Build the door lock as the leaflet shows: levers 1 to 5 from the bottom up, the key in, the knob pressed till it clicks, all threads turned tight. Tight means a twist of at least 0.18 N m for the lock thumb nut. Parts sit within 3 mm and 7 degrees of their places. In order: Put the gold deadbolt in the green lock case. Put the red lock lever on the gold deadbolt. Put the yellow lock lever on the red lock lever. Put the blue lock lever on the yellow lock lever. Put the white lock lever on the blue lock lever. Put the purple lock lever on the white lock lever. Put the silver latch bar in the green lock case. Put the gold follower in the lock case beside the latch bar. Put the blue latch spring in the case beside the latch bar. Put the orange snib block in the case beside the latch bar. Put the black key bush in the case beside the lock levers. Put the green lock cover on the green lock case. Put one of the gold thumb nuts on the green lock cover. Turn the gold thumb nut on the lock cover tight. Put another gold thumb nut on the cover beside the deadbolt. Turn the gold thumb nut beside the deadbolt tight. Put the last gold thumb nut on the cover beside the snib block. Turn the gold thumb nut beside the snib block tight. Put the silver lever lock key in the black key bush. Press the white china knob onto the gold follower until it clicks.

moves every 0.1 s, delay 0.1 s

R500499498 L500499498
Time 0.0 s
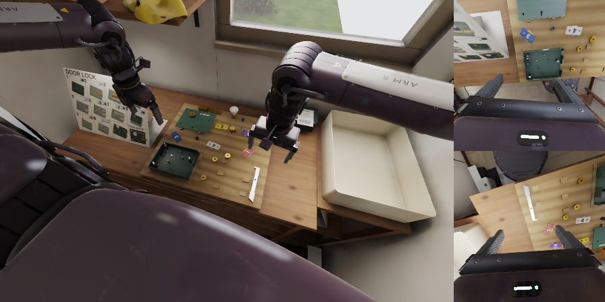C557 R532618323500600500411500546110e585537274 L428612359500600500589500454110e392519298 E527557

L507499493e504494501
L517499484e506489499
L525498476e503492498
L530498471e500499500
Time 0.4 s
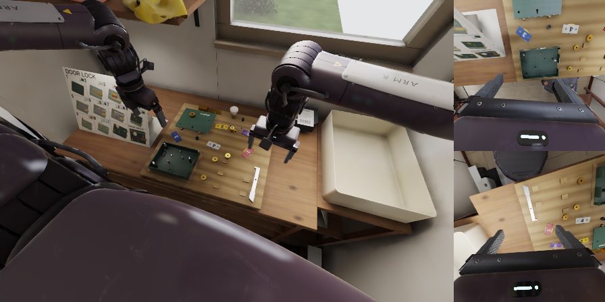C557 R532618323500600499411500546110e585537273 L434612353500600500589500454110e393516297 E527557

L534499469e501501503
L535499467e503501505
R501500499 L535499468e505499507
L534500469
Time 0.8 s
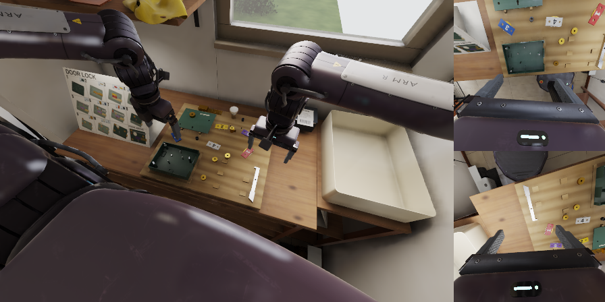C557 R532618323500600499411500546110e585537274 L449612340500600500589500454110e394516298 E527557

L531499472
L527499475
L518499482
L507499492
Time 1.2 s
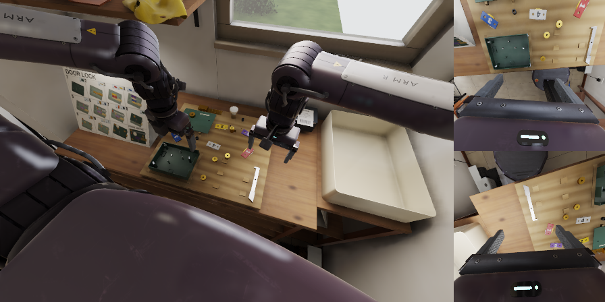C557 R532618323500600499411500546110e584537274 L460612330500600500589500454110e397514302 E527557

L501499498
hold
hold
hold
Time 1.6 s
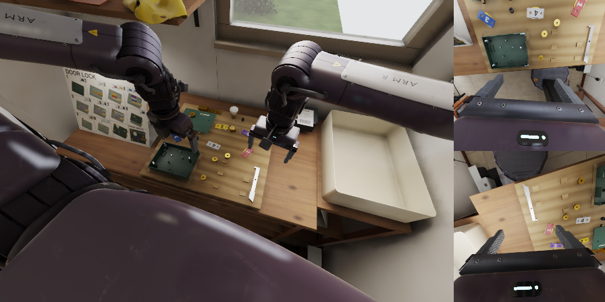C557 R532618323500600499411500546110e585537274 L460612330500600500589500454110e398514302 E527557

L501499498
L501498497
hold
hold
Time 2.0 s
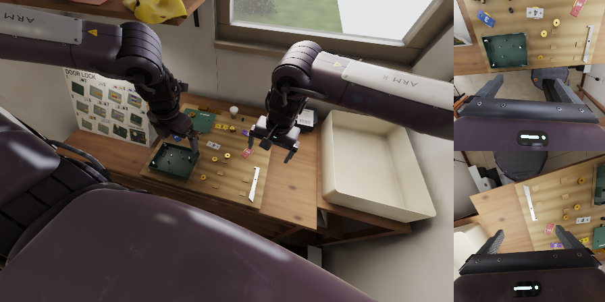C557 R532618323500600499411500546110e585537274 L461612329500600500589500454110e397514302 E527557

hold
B500502504
B501506515
B502512529
B502518543
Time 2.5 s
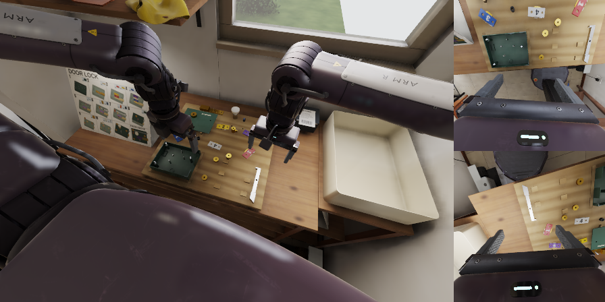C557 R531618323500600500411500546110e582537276 L460611330500600500589500454110e394514301 E527557

B503523554
B503527563
R498499499 B503530569
B503531571
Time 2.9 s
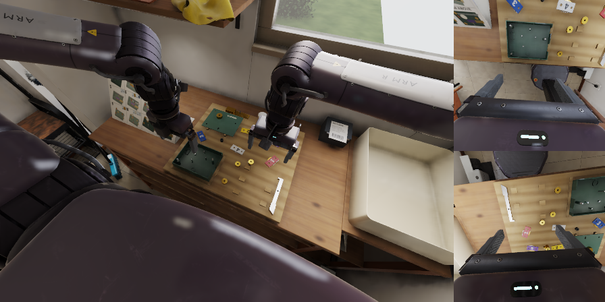C557 R531618323500600499411500546110e581537277 L460612329500600500589500454110e393514299 E527557

B503530570
B502528567
B502525561
B502521551
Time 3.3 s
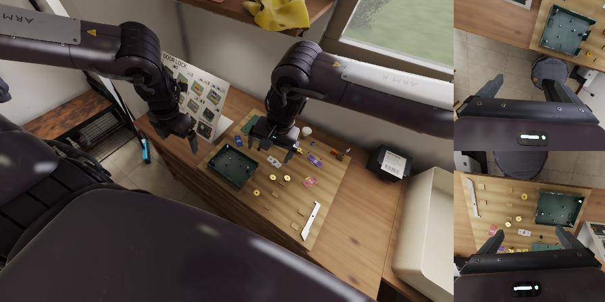C557 R532618322500600499411500546110e583537276 L461612329500600500589500454110e395514299 E527557

B502516540
B502511526
B501505512
B502503507
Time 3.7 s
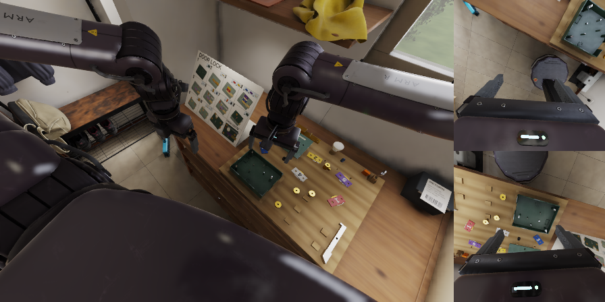C557 R533618322500600499411500546110e586537273 L461612329500600500589500454110e399514301 E527557

B505505516
B509510532
B512516546
B515521557
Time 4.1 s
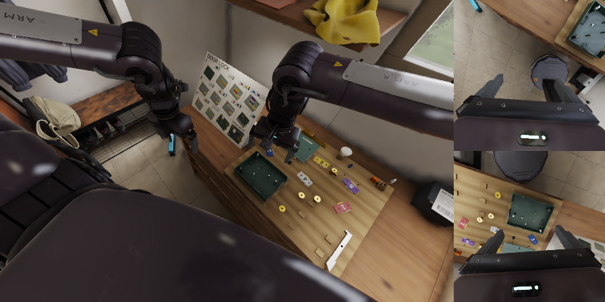C557 R531618324499600500411500546110e581537279 L460611330499600500589500453110e393514302 E527557

B517524564
B518525569
B519525570
B518525569
